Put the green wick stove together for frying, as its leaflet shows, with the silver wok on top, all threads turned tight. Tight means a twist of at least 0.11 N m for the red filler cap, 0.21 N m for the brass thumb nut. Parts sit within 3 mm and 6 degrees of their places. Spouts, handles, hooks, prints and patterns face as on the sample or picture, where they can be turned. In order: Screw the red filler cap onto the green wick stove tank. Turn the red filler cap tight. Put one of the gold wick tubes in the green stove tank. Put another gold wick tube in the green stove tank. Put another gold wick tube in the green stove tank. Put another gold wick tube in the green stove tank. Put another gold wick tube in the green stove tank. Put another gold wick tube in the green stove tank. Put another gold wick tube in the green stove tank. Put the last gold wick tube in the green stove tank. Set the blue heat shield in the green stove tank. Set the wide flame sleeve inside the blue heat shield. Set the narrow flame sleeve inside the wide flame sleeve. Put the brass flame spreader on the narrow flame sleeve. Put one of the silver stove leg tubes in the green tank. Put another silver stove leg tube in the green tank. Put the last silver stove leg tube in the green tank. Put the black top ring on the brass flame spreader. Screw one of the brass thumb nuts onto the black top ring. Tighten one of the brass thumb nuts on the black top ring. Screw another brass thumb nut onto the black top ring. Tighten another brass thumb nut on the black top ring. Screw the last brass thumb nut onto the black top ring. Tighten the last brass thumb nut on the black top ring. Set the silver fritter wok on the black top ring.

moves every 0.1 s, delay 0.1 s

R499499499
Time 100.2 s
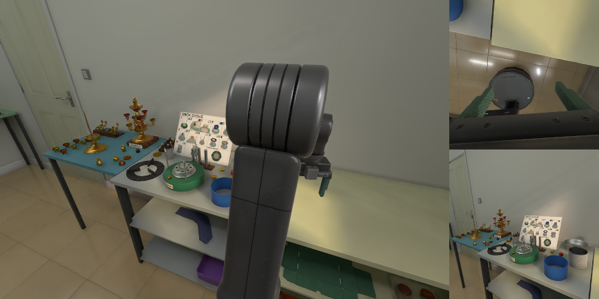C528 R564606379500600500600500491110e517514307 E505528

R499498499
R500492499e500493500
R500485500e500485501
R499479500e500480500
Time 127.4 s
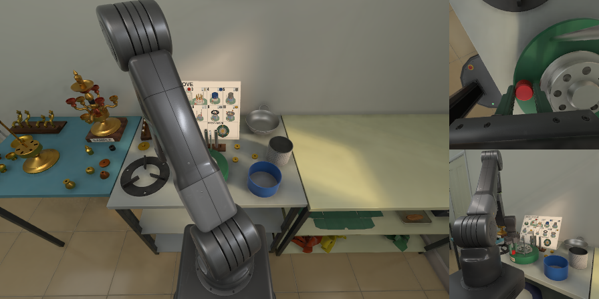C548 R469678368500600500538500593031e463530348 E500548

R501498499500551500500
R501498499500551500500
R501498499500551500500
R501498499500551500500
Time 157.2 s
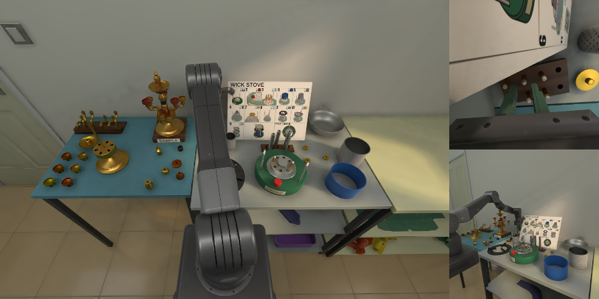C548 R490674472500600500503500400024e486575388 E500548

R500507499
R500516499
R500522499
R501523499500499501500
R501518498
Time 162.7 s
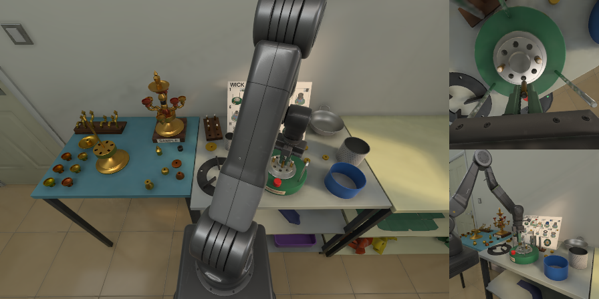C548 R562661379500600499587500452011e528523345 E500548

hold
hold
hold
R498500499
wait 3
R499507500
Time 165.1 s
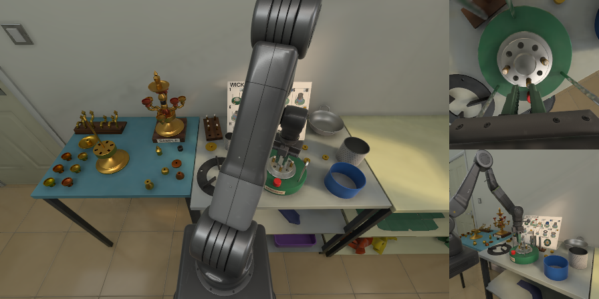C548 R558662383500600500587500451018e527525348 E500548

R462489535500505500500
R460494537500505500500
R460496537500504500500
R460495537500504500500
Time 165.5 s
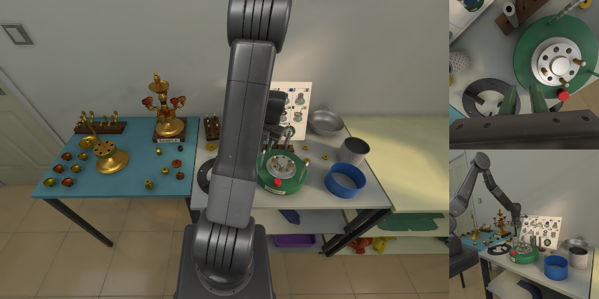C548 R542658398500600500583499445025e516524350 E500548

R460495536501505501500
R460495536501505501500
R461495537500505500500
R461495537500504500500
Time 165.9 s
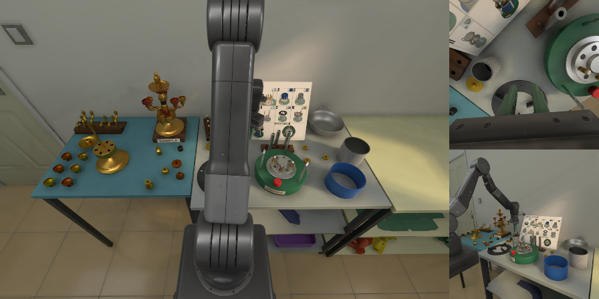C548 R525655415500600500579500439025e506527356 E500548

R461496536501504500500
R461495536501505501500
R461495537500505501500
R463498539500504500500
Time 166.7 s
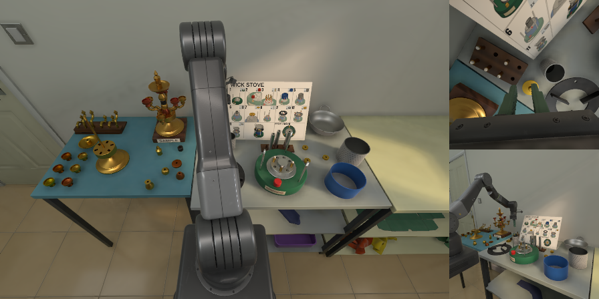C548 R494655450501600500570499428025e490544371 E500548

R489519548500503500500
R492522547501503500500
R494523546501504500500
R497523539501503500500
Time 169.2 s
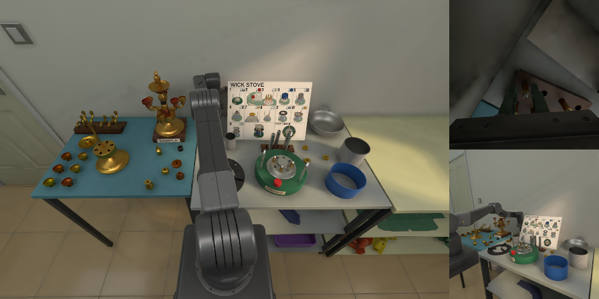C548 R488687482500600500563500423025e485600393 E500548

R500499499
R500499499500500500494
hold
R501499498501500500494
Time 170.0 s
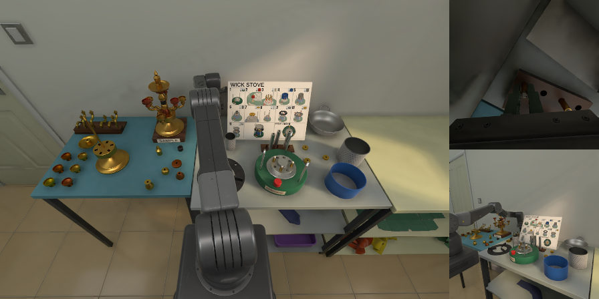C548 R488687482500600500563500423011e485599393 E500548

R500499499500500500496
hold
hold
R500493499
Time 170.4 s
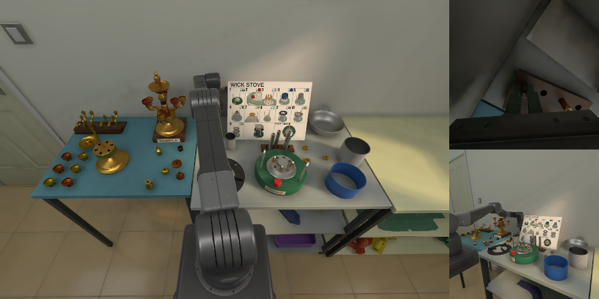C548 R488687482500600500563500423011e485599393 E500548

R500483499
R501473493500501500500
R503466482500503500500
R505464470500505500500
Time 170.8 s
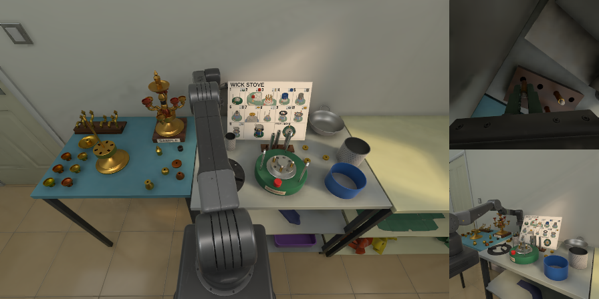C548 R488679480500600500562500422011e485593392 E500548

R507467460500507500500
R509471455500507500500
R513475454499506500500
R519479454
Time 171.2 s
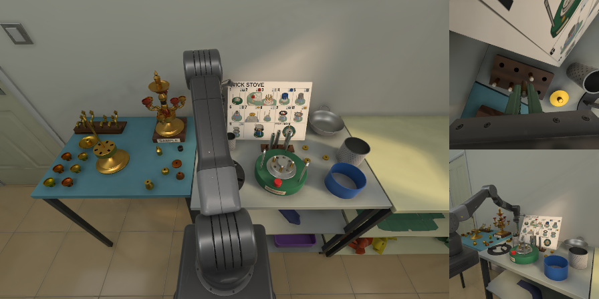C548 R491665463500600501555501416011e487563383 E500548

R525484456499500500500
R532488459499497500500
R538493463499493500500
R541496466500491500500
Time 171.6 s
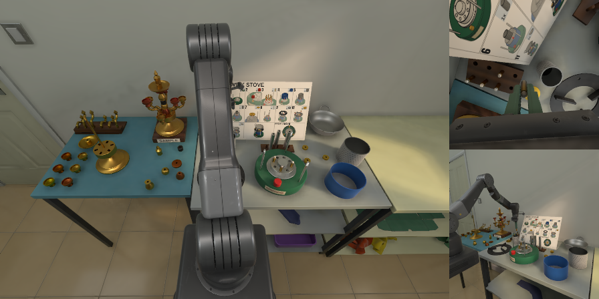C548 R503659445500600500556500417011e493545373 E500548

R542497468500490500500
R543497468500490500500
R543498468500490499500
R543498468500490499500
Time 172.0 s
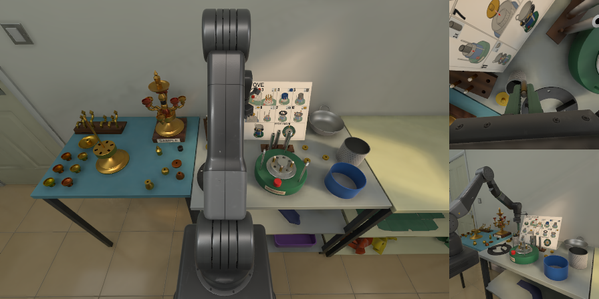C548 R522658431499600501568501426011e503537366 E500548

R542498468499490500500
R542498468499490500500
R542498469500490499500
R542498469500490499500
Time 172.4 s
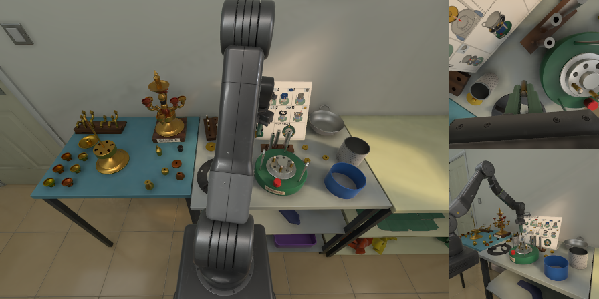C548 R540657418499600500578501438011e513532360 E500548

R542497468500490500500
R542497469500491500500
R540498470500493499500
R534500475499495499500
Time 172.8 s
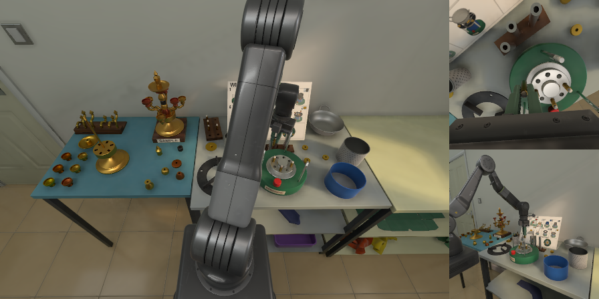C548 R559656404499600501586501450011e523528354 E500548

R526505482
R516509490500501500500
R506511495
R500509498
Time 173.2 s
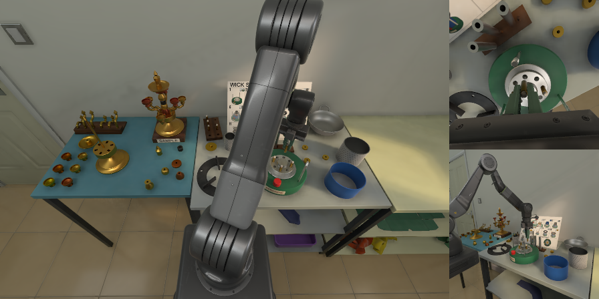C548 R569659398499600500587501451011e530529352 E500548

hold
hold
hold
R499507499
R499515499
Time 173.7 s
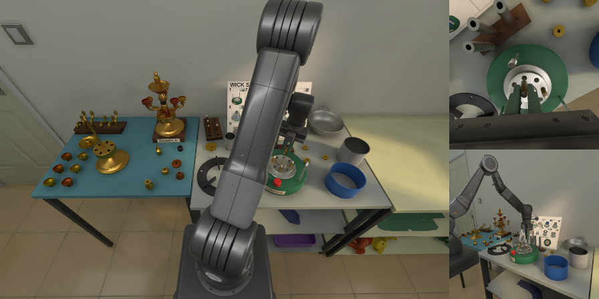C548 R569661398500600500587500451011e531530353 E500548

R499515499
R499510499
R499507499
R499508498
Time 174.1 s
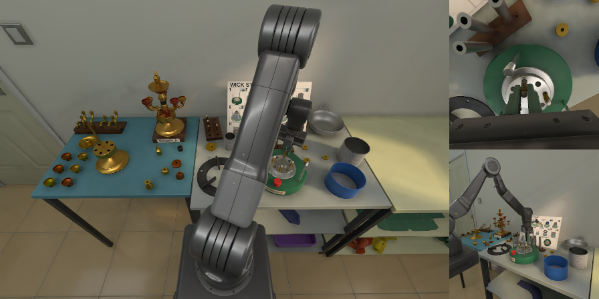C548 R569667398500600500587500451011e532534356 E500548

R499510499
R499511499500500499510
R499507499500500499507
R499502499
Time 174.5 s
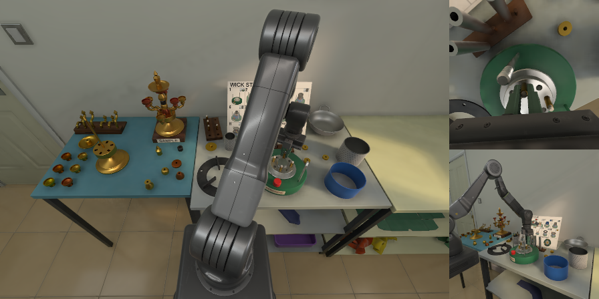C548 R569672397500600500587500451011e533536359 E500548

hold
hold
hold
R499497499
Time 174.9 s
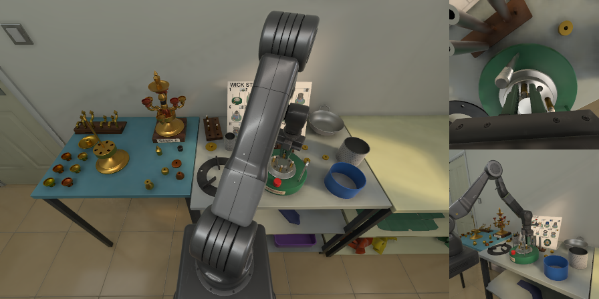C548 R569672397500600500587500451018e533537359 E500548

R499485499
R497473501500500500507
R487471509500504500500
R475477519500508500500
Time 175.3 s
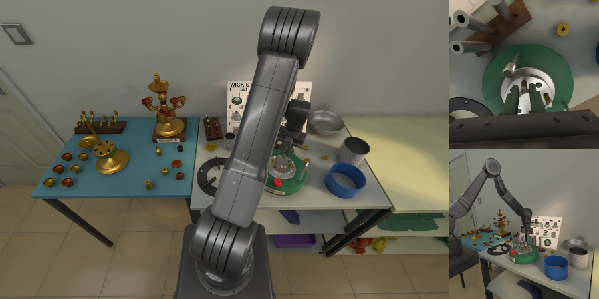C548 R568666398500600500587500451018e532533356 E500548

R464487528500511500500
R459495533500513500500
R457499534500514500500
R457501534501515500500
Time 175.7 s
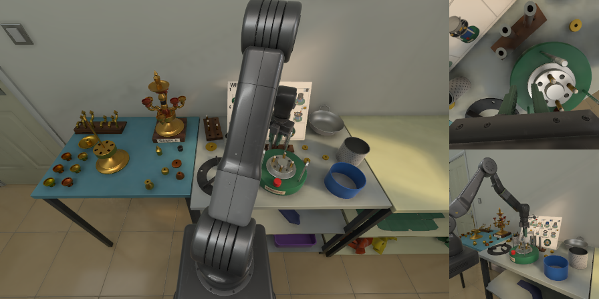C548 R555660409500600500579499438025e522531358 E500548

R456502534501515501500
R457502534500514501500
R457503534500514500500
R457504534501514500500
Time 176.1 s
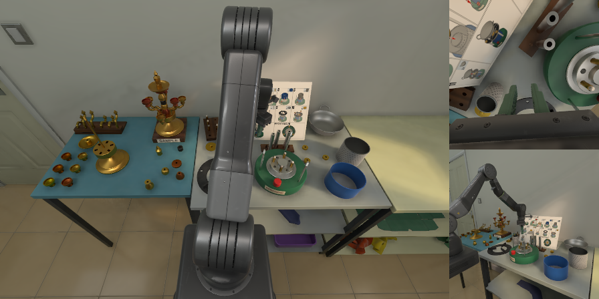C548 R536661425500600499563500422025e512536365 E500548

R457505534501514500500
R458506534500514501500
R458507534500514501500
R458508534501514500500
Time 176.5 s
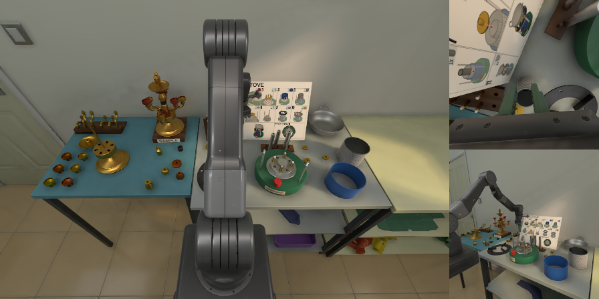C548 R517664440500600499545499411025e501544372 E500548

R458508533501514500500
R459509532501514500500
R465511528501512500500
R473513521500509501500
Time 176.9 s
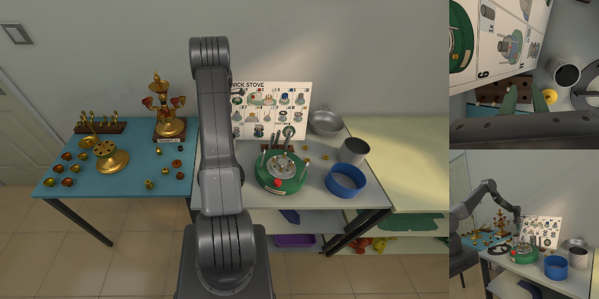C548 R499668455500600500525500403025e491555380 E500548

R486513512500505501500
R495512504
R499506500501500500500
hold
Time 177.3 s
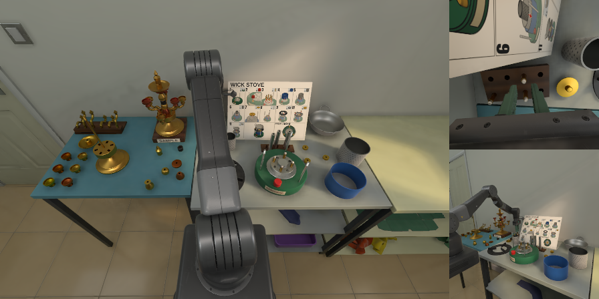C548 R491674461500600499516499401025e487564384 E500548

R501499499
R501500499
hold
hold
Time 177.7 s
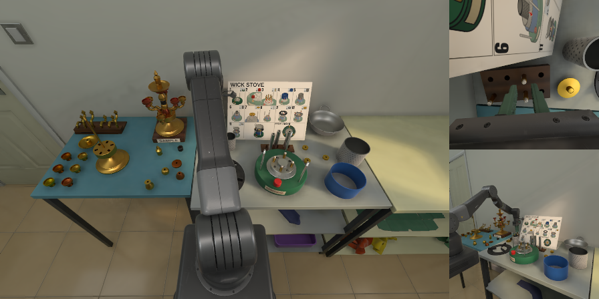C548 R491674461500600500516500401025e487564384 E500548

R501499499
hold
R501499499
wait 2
R500508499
R500517499
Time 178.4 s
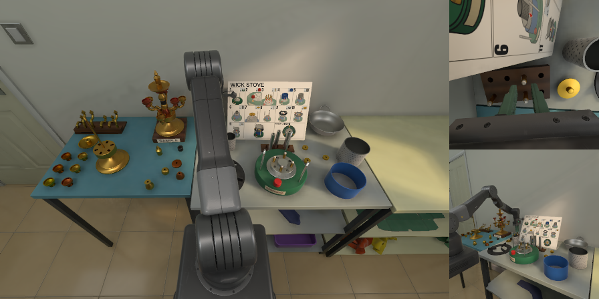C548 R492674461500600500516500401025e487564384 E500548

R500523499
R500522499
R501518499
R501511500
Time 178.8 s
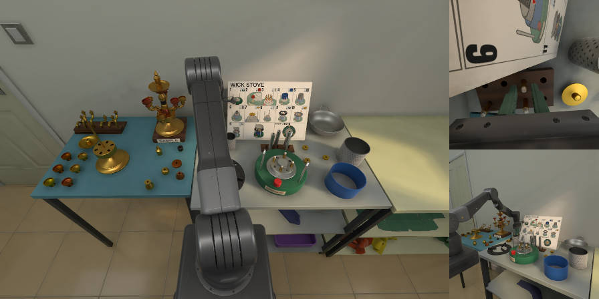C548 R492683461500600500516500401025e487570386 E500548

hold
R500500499
R500499499500500500494
R500499499
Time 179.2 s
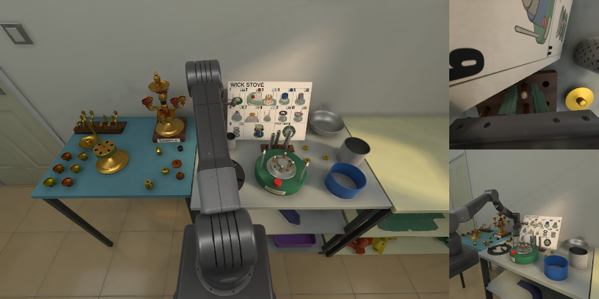C548 R492687461500600500516500401025e487572387 E500548

R500499499500500500494
hold
hold
R500499499500500500494
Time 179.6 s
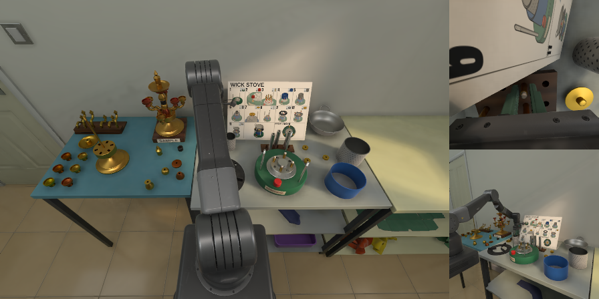C548 R492687461500600500516500401019e486572387 E500548

hold
R500499499501500500494
R501499499501500500496
R501499499500500500500
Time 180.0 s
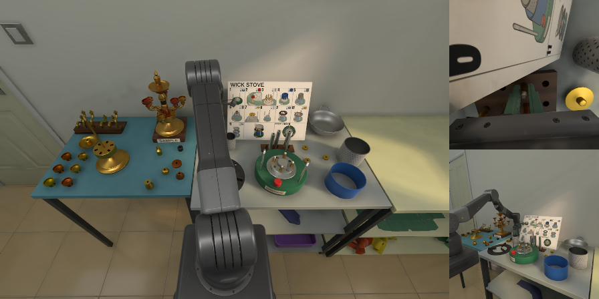C548 R492687461500600500516500401013e486572387 E500548

R500499499500500500496
hold
R500497499500500500496
R501489500
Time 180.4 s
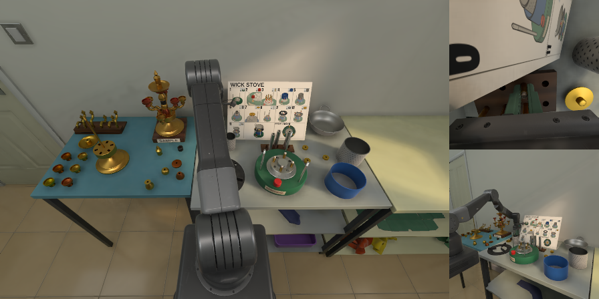C548 R492687461500600500516500401011e486572387 E500548

R502478498
R511469490
R522465481
R531468474
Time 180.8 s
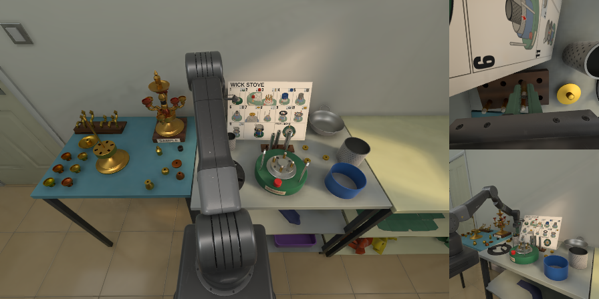C548 R495676459500600500516500401010e488565384 E500548

R537473469
R539476467
R540476466
R540477466
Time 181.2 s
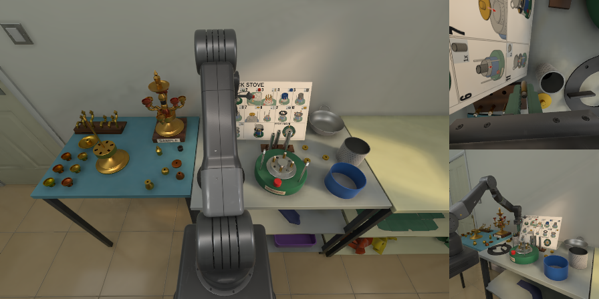C548 R511665446500600500516500401010e496549376 E500548

R540477466
R540479466
R541482465
R542487464499501500500
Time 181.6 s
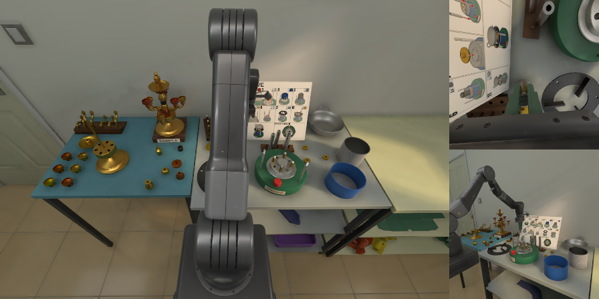C548 R528656431500600500516500401010e506536366 E500548

R542490464
R542494464
R543497463
R543499463
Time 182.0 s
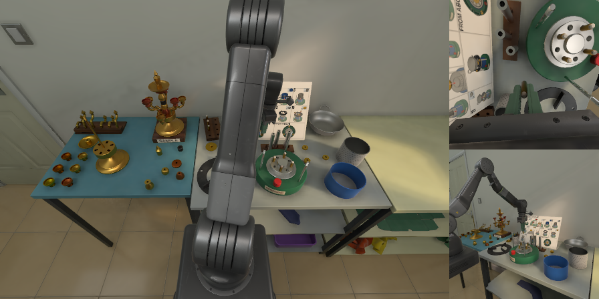C548 R547652415500600500515500401010e516529357 E500548

R542499464
R542501464
R541505465
R533512471
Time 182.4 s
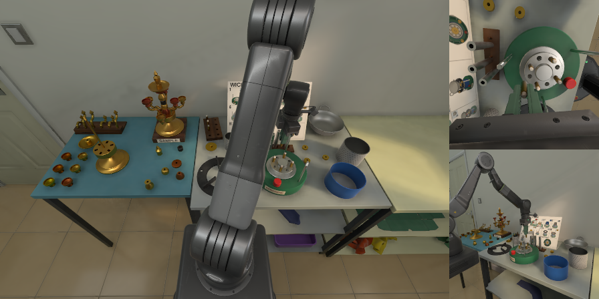C548 R566653400500600500515500401010e526526350 E500548

R523518479
R512518489
R503514496
R499507499
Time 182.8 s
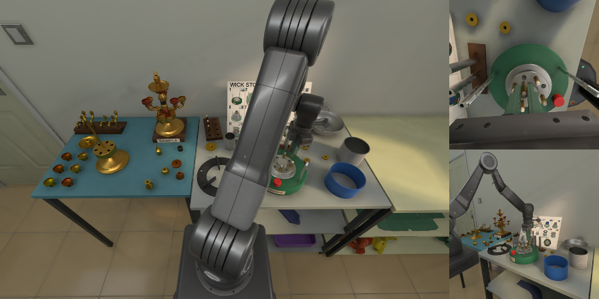C548 R574660392500600500515500401010e534529350 E500548

hold
hold
hold
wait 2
R498499499
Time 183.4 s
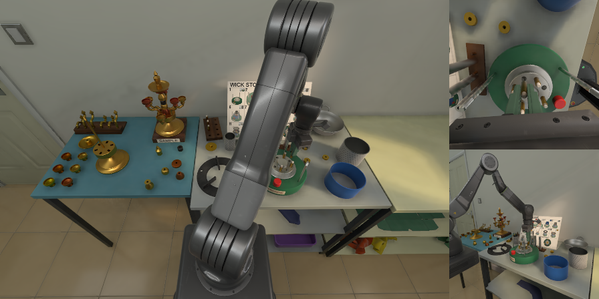C548 R575661392500600499515500401010e534530351 E500548

hold
R498499499
hold
hold
hold
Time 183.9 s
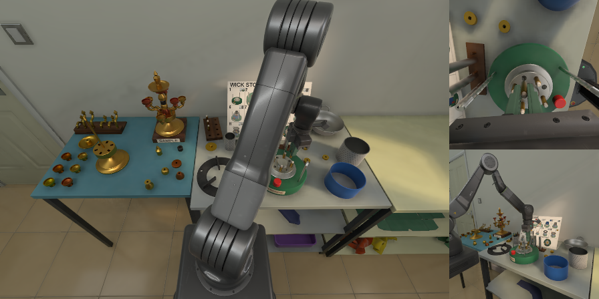C548 R574661392500600500515500401010e534530351 E500548

R499507499
R499514499501501500500
R499514499
R499510499
R499508499
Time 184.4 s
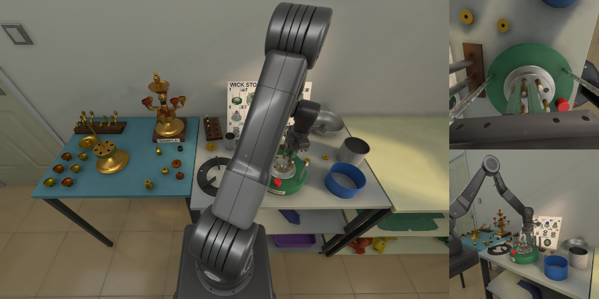C548 R574666392500600500514500401010e536532353 E500548

R499507499
R499510499
R499512499500500500510
R499508499500500500508
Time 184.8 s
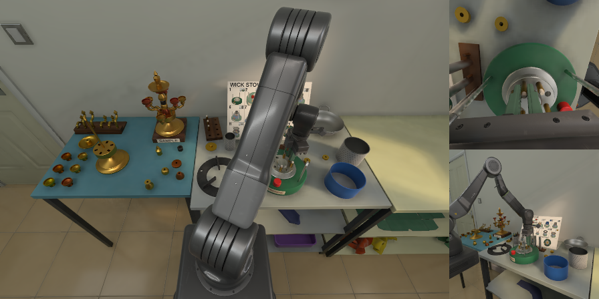C548 R574670392500600500514500401010e537535356 E500548

hold
R499499499
R499497499
R499485500
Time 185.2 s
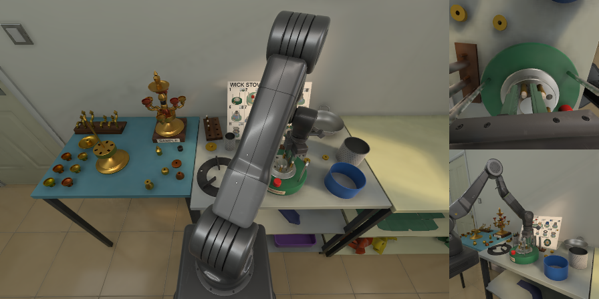C548 R574672392500600500514500401020e537536357 E500548

R497473501500500500507
R486471509
R473478518500501501500
R461489526499501503500
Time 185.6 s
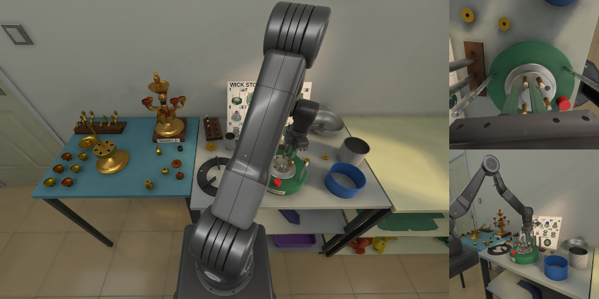C548 R571664394500600500514500401018e533531353 E500548

R455498530499501503500
R453502532500502503500
R453503531500502503500
R454503531500501503500
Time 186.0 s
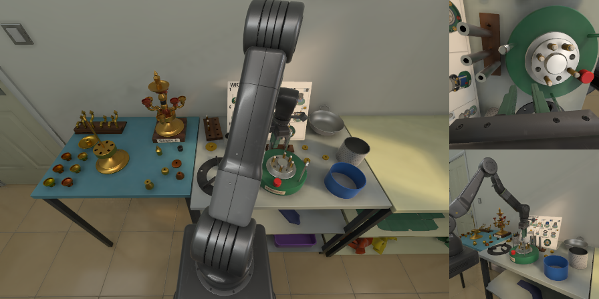C548 R553661407496600499512500401025e523532358 E500548

R453504532500502504500
R453504532500502504500
R453504531500502503500
R454503531500501503500
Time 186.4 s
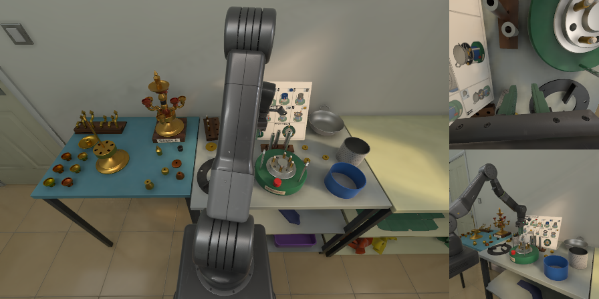C548 R533663421491600499510500400025e513536365 E500548

R454503531501501503500
R454503532501502503500
R454503532500502503500
R454504531500502504500
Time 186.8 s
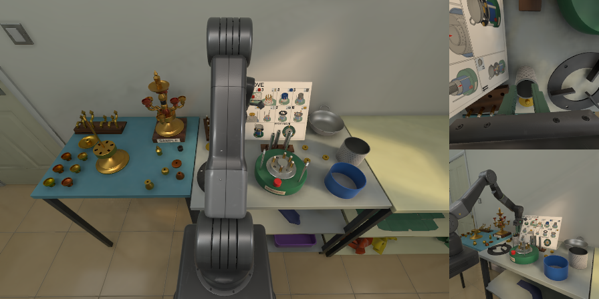C548 R513665436487599499507500400025e503542371 E500548

R454504531500502504500
R454503532500501503500
R455505531501501503500
R461508526501501503500
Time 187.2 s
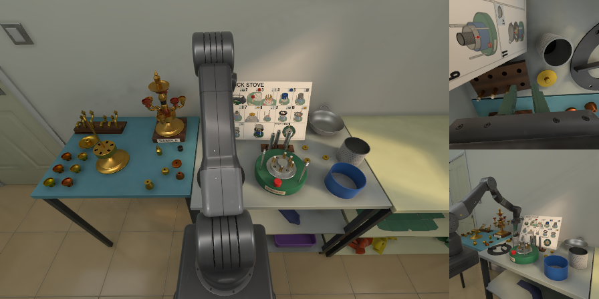C548 R493667450483598498505499400025e494552378 E500548

R470510520500501502500
R483512512
R494512504501501501500
R500507500
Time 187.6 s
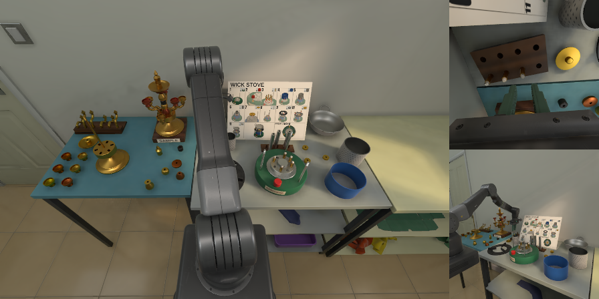C548 R480672459480598499503499400025e487562382 E500548

hold
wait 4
R501499499
hold
R501499499
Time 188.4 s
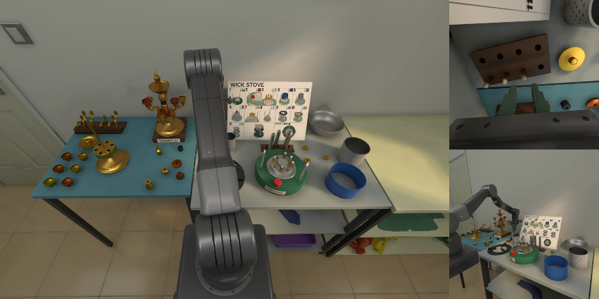C548 R480674459479598500503500400025e487563383 E500548

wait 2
R501508499
R501517499
R500522499
R500522499
